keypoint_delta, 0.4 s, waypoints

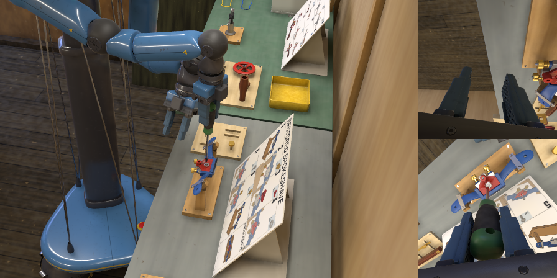R 36 860 1104, 0 100 -1, 60 1 80, 34. L -63 992 1185, -24 87 -44, 88 0 -47, 42. Base. Camera 1157, 3 65 76, 100 -4 0

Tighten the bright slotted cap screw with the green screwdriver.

R499502499539500523464499476 L500500500 B500500500
